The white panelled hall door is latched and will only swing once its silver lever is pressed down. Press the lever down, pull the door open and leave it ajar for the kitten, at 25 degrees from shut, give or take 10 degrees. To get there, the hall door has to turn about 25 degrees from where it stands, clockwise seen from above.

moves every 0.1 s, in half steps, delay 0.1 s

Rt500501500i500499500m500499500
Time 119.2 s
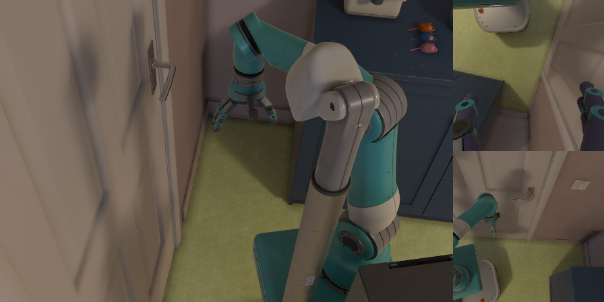C551 R516726458500600500401500485106t500437622i510562623m490562623e563667412

R497500507499500503500t500509500i500491500m500491500
R493502516496500509500t500512500i500488500m500488500
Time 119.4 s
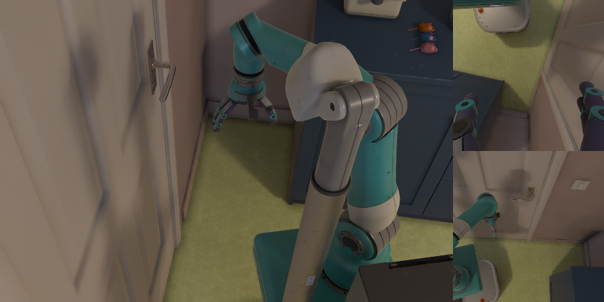C551 R516726458499600500401499485106t500439623i510560624m490560624e563668412

R483504534494500520500t500511499i500489499m500489499
R473504555491500531500t500508499i500490499m500490499
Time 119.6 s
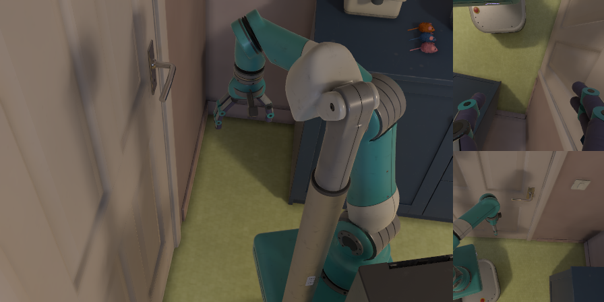C551 R514727461492600497401492485089t500448623i510551624m490551624e563668414

R462506571488498541500t500507500i500489500m500489500
R455508582486498549500t500506500i500488500m500488500
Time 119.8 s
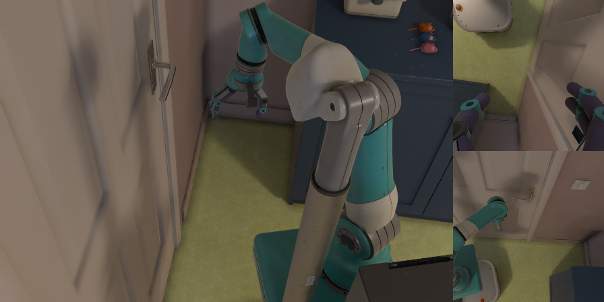C551 R509727469478597493404477485079t500452622i510545623m490545623e561670420

R451510587483500553500t500506500i500488500m500488500
R446512588484500554500t500507500i500489500m500489500
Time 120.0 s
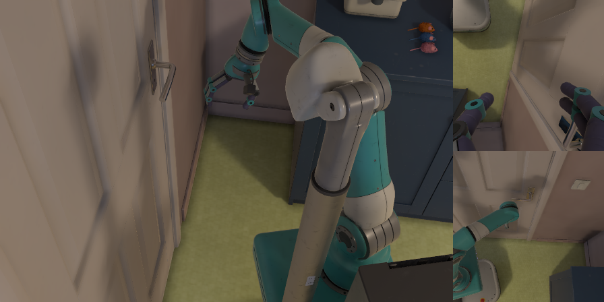C551 R504728478460591487410458487068t500455622i510538623m490538623e559673428

R440518582484500554500t500507500i500495500m500495500
R435520578484500554500t500508500i500496500m500496500
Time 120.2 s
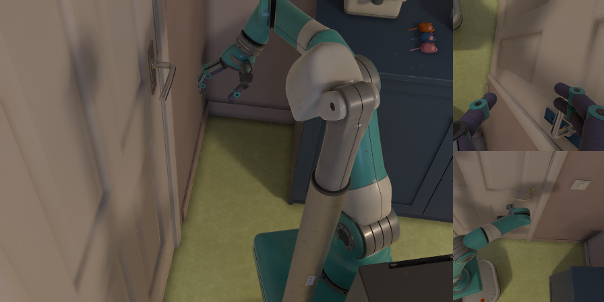C551 R497730487443580481420440490059t500459622i510533623m490533623e557678438

R435522566485500552500t500509500
R439524554489500547500t500501500i500495500m500495500
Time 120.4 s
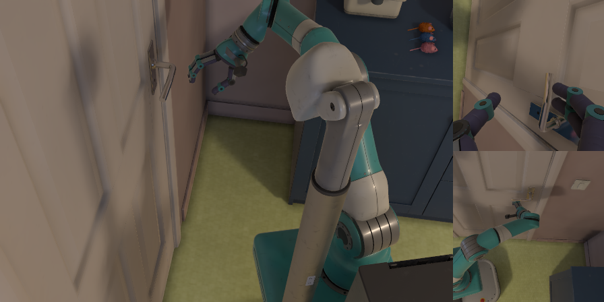C551 R490732494429567477433426494053t500464622i510532623m490532623e555685447

R449522536492500536500t500514498i500486498m500486498
R465516519493502523500t500504500i500497500m500497500
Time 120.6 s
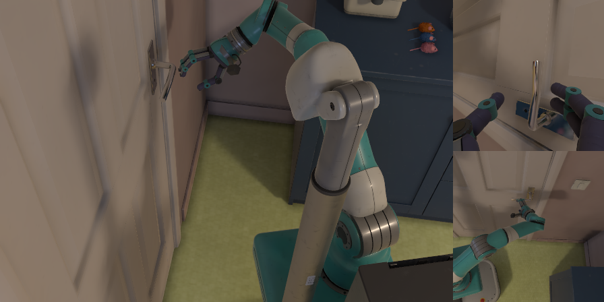C551 R484734499421555475444418496047t500467622i510528623m490528623e554691453

R481508507497502514500t500502500i500503500m500503500
R492502503
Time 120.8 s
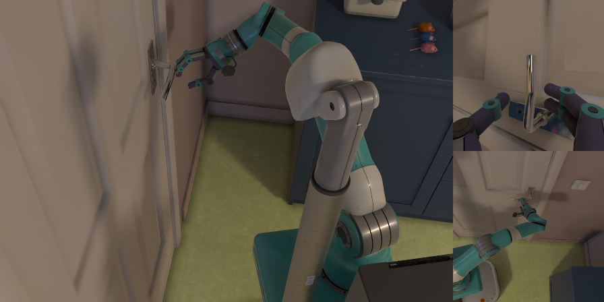C551 R482735500418551475448415498041t500471622i510526623m490526623e553693454

hold
R500500500
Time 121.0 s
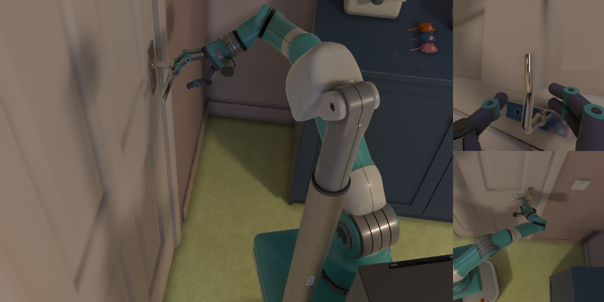C551 R482735500417550475449414498047t500469622i510530623m490530623e553693455

Rt500501500i500499500m500499500
R491506496498500501500t500505500i500495500m500495500
R475516490
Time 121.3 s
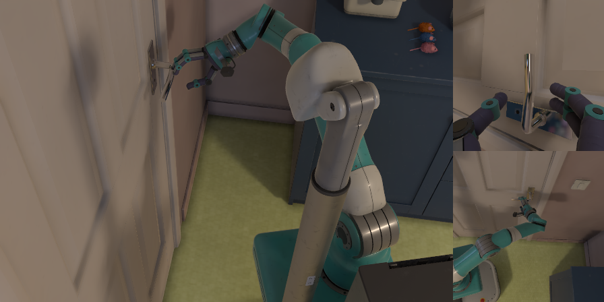C551 R481735500417550475449414498044t500470622i510529623m490529623e553694455

R459524483t500505500i500495500m500495500
R449530478500498500500t500505500i500495500m500495500
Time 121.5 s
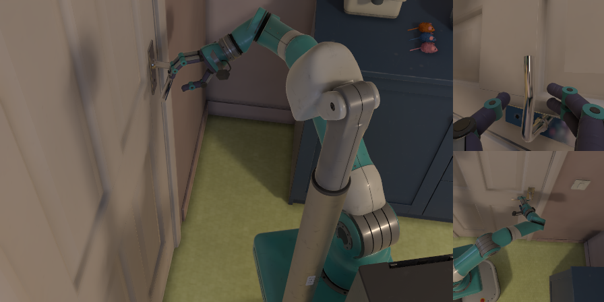C551 R477738498417550474449414498038t500473622i510526623m490526623e550694454

R449534478t500505500i500495500m500495500
R454532484t500505500i500495500m500495500
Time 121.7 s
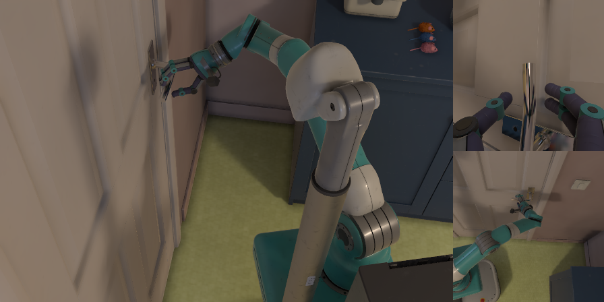C551 R469743495417550473449414498031t500477622i510522623m490522623e547696454

R469528488t500505500i500495500m500495500
R485526491t500505500i500495500m500495500
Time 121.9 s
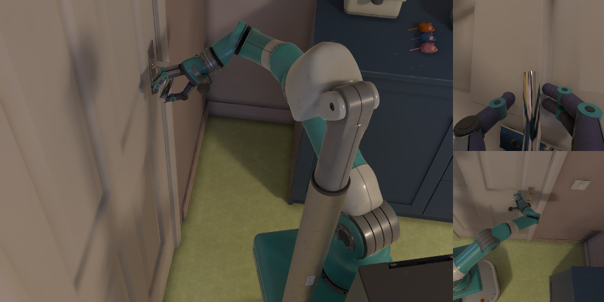C551 R467746494417550473449414498025t500480622i510519623m490519623e545698454

R498526497t500505500i500495500m500495500
R504524500502500499500t500505500i500495500m500495500
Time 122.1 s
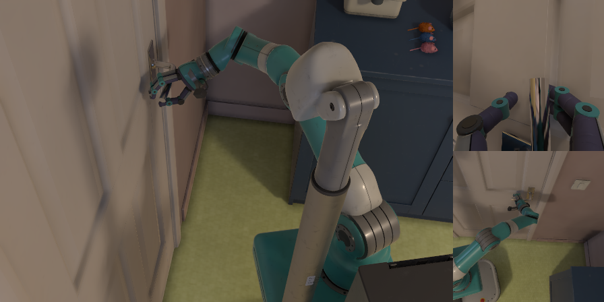C551 R466748494417550474449414498021t500482622i510517623m490517623e544698454

R507526503508500497500t500505500i500495500m500495500
R504528507513500499500t500505500i500495500m500495500
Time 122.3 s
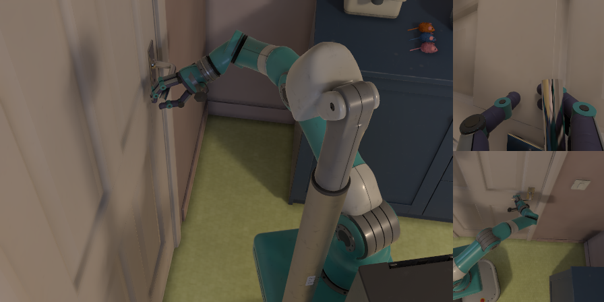C551 R467750494418551475449414495016t500485622i510516623m490516623e544698454

R504532510515500498500t500505500i500499500m500501500
R503534512517500497500t500505500i500501500m500501500
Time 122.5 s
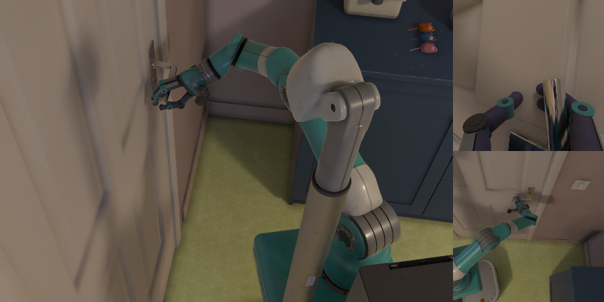C551 R467753495418553478448415490013t500488622i510514623m490516623e544698454

R503536517518500498500t500505500
R503536520515500498500t500505500m500499500
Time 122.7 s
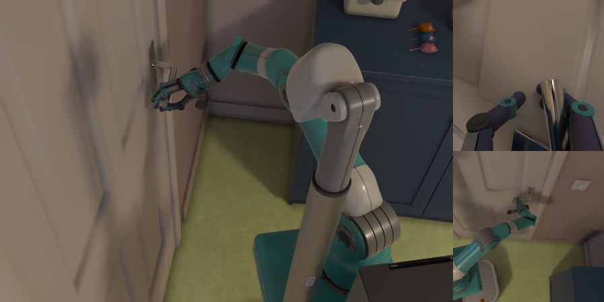C551 R468757496419556483447417482012t500492622i510516623m490520624e544698454

R502534522515500498500t500505500m500498500
R502534527513500499500t500504498i500495499m500494499
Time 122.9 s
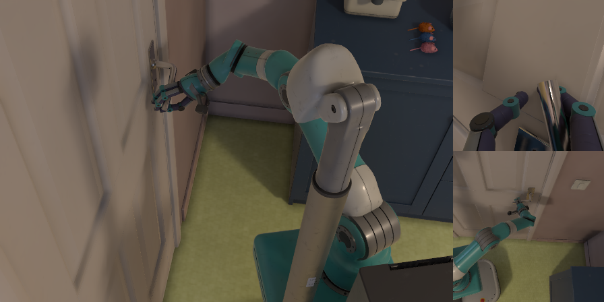C551 R468759497419557486446419478011t500494622i510516623m490522624e543699454

R505530527511500498500t500513492i500487495m500485495
R505526527507500500500t500522484i500479490m500475490
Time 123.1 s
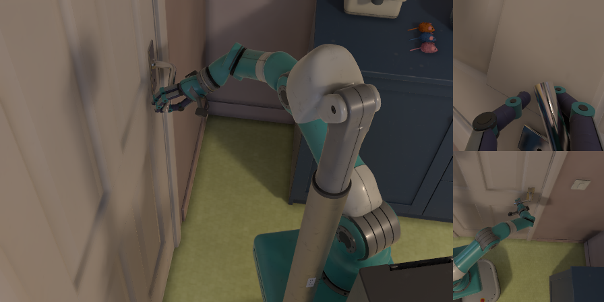C551 R468761499420559490445421473004t500498620i510512622m490520623e543699455

R508518521503500501500t500524481i500477488m500472488
R516512514498502501500t500514489i500485492m500481492
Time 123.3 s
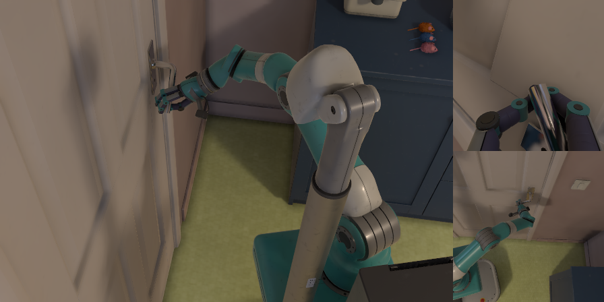C551 R468762500420559492445422470000t500509613i510505619m490510619e543699455

R530510510494504501500t500504497i500492496m500490497
R544510506492506503500t500497502i500497499m500495500
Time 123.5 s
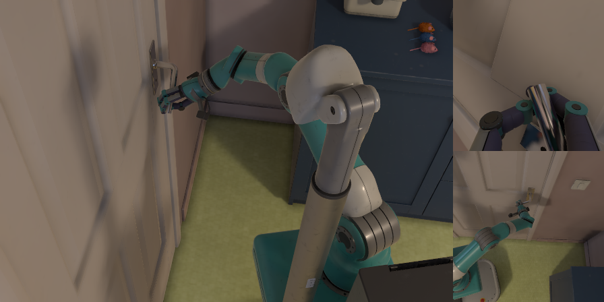C551 R470762500420560494444422471000t500510612i510504619m490510619e544697454

R561510500492508503500t500492505i500502502m500500502
R576506493489512502500t500486507i500507504m500504503
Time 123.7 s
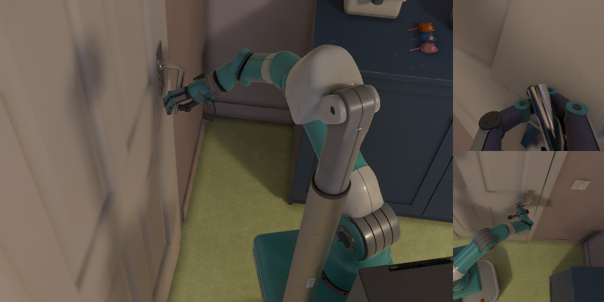C551 R476762498420560497443422473000t500508614i510506620m490512620e547693452

R588502483486514504500t500486507i500508503m500505503
R598498472485516507500
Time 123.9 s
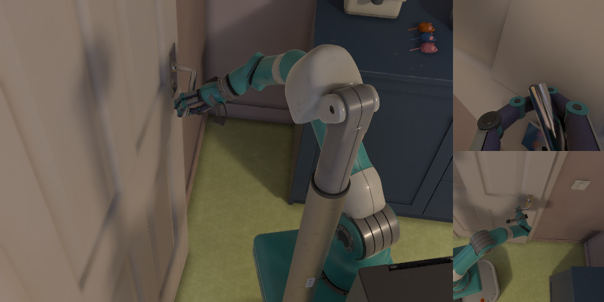C551 R487762495419559501442421480003t500497620i510511622m490519623e552688449

R603494465487516506500t500500499i500498499m500493499
R600492459486516504500t500516490i500486494m500481494
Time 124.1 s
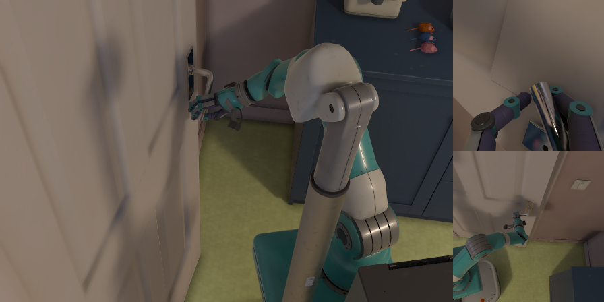C551 R495761491419559504442420484007t500496620i510512622m490521623e558683445

R593492456485516507500t500526480i500477487m500471487
R584492457487514506500t500521484i500480489m500476489
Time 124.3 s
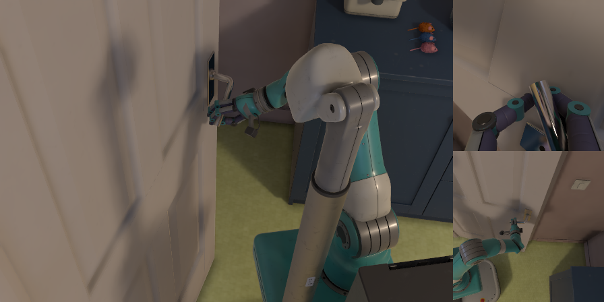C551 R505760486419557508442419491000t500507614i510506620m490509619e563678440

R573492459487512506500t500512492i500485493m500484494
R566492462487512506500t500503499i500492498m500493499
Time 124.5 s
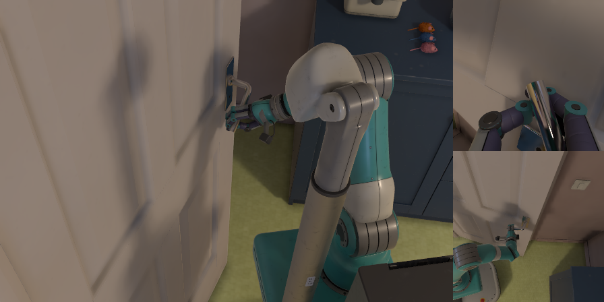C551 R515758480418556511443418498000t500510612i510503618m490506618e568675436

R558492464489510505500t500498502i500497500m500497501
R550492467489508505500t500494504i500501502m500501502
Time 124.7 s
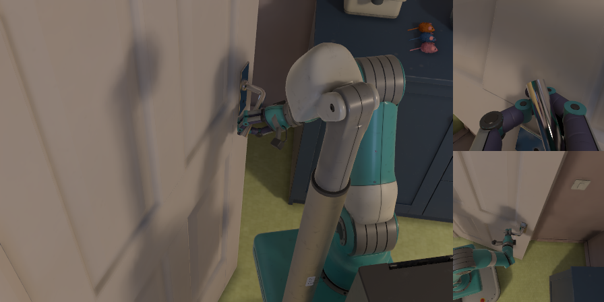C551 R519757477418556513444417501000t500509613i510504620m490507620e571672431

R542492469489508505500t500489506i500505502m500505502
R535490473489508505500t500488507i500506503m500506503
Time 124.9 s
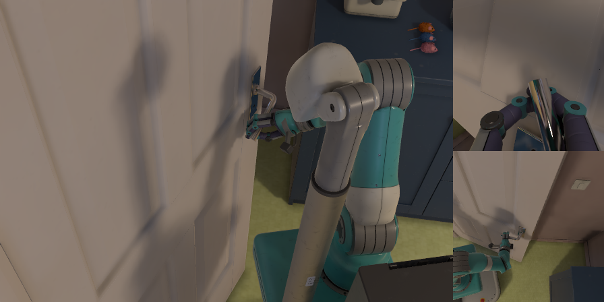C551 R524756473418555514445416506000t500507614i510506621m490508621e573671428

R528490478490506506500m500506502
R522490482492504505500t500490505
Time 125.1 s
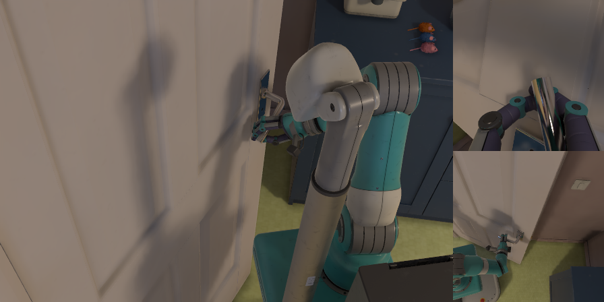C551 R527754470417554515447416511000t500498620i510511623m490515623e574670425

R515488486492502505500t500503498i500495498m500495498
R508488490492500505500t500517488i500484492m500483493
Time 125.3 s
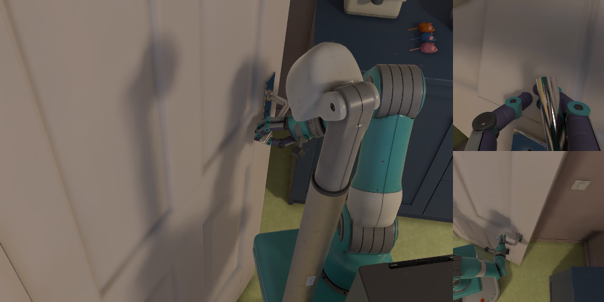C551 R529753468416553514449415513000t500500619i510511623m490513622e575669423

R504492495493500504500t500526480i500475486m500475488
Rt500520484
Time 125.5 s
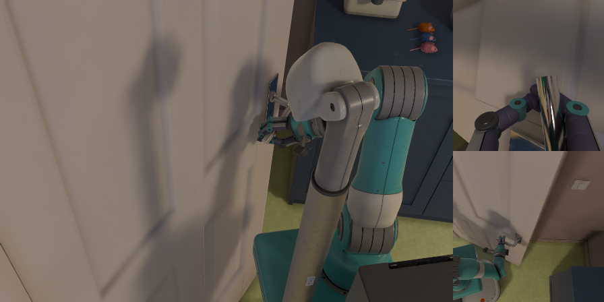C551 R529752468416552513449415515000t500507614i510505620m490506620e575669422

Rt500511492i500486493m500488494
Rt500503499i500495499m500496499
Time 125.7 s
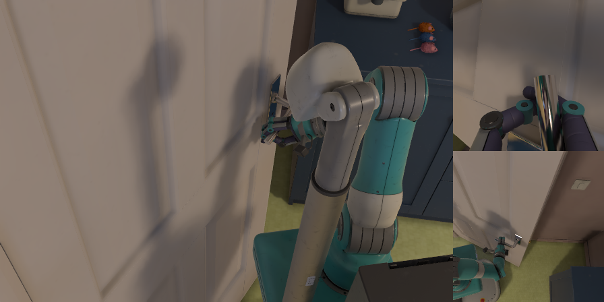C551 R529752468416552513450415515000t500510612i510499617m490503618e575669422

Rt500498502i500501502m500501501
Rt500494504i500504504m500503503
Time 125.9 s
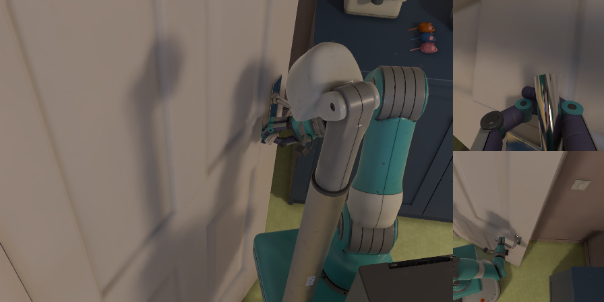C551 R529752468416552513449415515000t500510614i510501619m490505619e575669422

R498496501495500503500t500492504i500507504m500505503
R499488498492500505500t500476508i500518505m500515504
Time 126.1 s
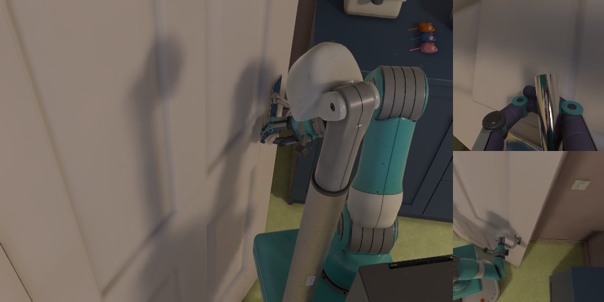C551 R529751468416552512450415516000t500508614i510501620m490506621e576669422

R500480500493500507500t500463508i500529505m500524503
R501472502t500460507m500526503
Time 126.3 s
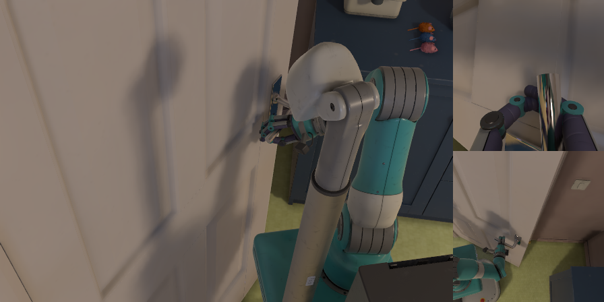C551 R529749467414551511452414519008t500492620i510513624m490517623e576668421

R510466501497500502500t500474501i500523500m500519500
R522464498i500512499m500509499
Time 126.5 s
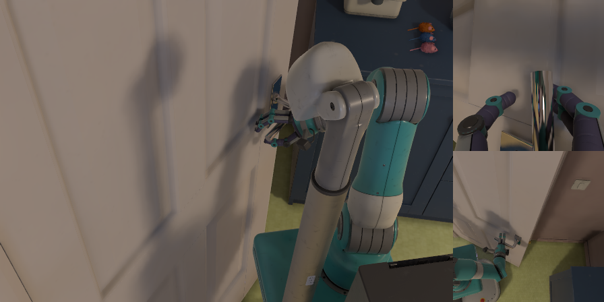C551 R531745467414550511452414520048t500469622i510531624m490532624e576668418

R543460497t500495499i500506499m500503499
R563454496i500501500
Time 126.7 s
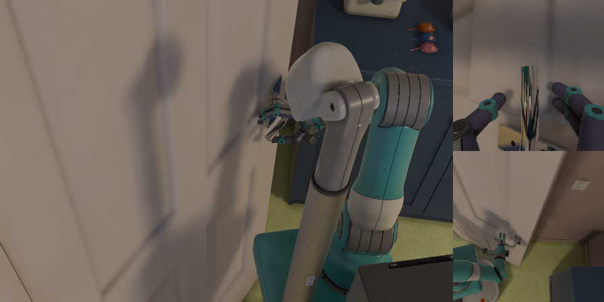C551 R534741467414550511452414520053t500467621i510534624m490534624e577667414

R576450493
R579452491i500499500
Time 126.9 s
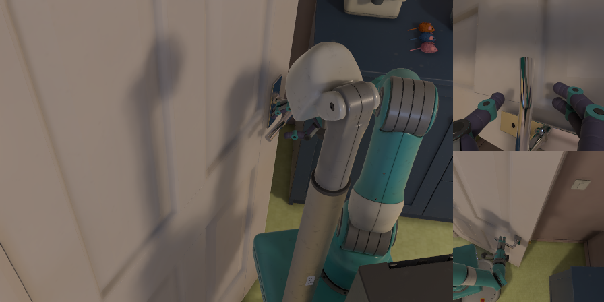C551 R545735466414550511453414520054t500465622i510534624m490533623e577666411

R570460492
R553470495t500501501i500499499m500499500
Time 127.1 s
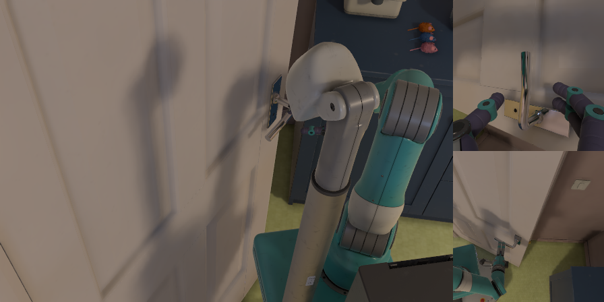C551 R550731465414550511453414520054t500465622i510533624m490533623e578666409

R531482497
R513492499t500501500
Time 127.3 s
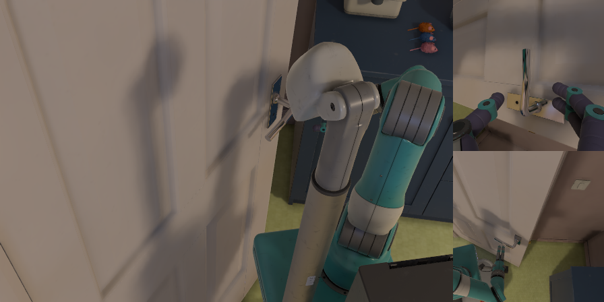C551 R554729465414550511453414520053t500466622i510532623m490533623e578666408

hold
hold
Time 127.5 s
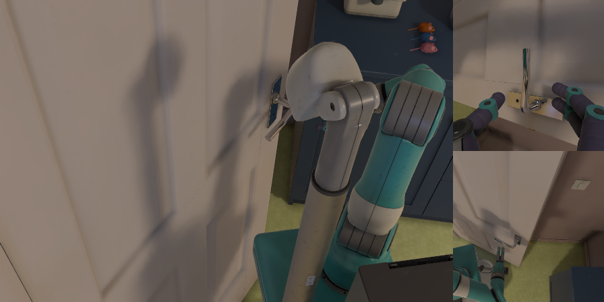C551 R555729465414550510453414520052t500467622i510532623m490533623e578666408

hold
hold
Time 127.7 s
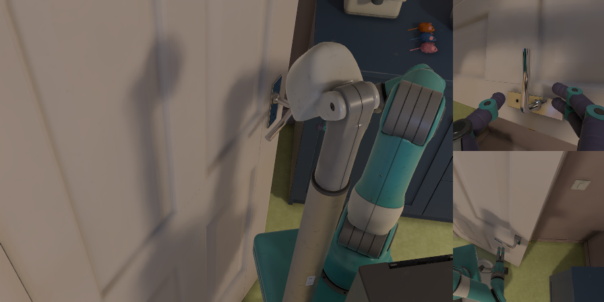C551 R555729465414550510453414520052t500467622i510532623m490533623e578666408

hold
hold
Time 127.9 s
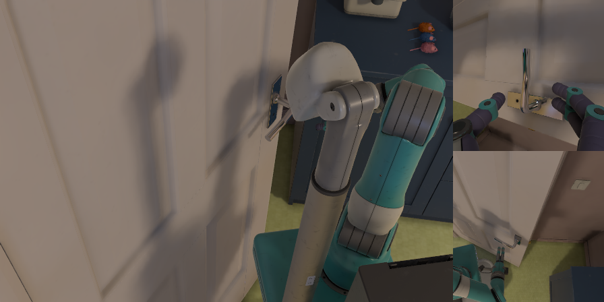C551 R555729465414550510453414520052t500467622i510532623m490533623e578666408

hold
hold
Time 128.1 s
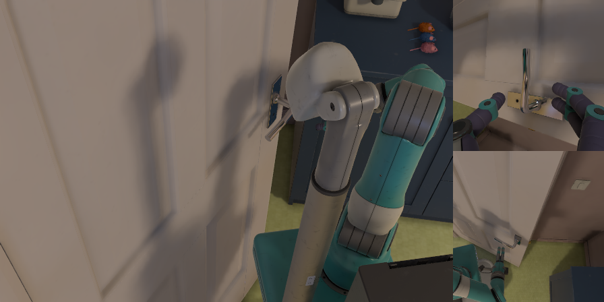C551 R555729465414550510453414520052t500467622i510532623m490533623e578666408

hold
hold
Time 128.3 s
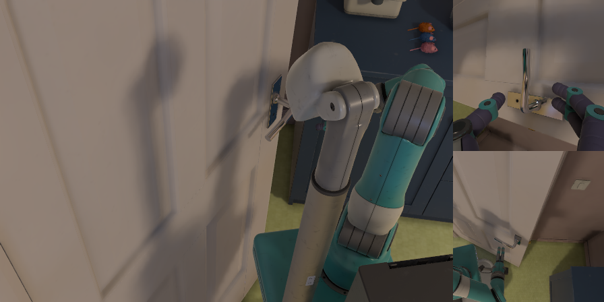C551 R555729465414550510453414520052t500467622i510532623m490533623e578666408

done
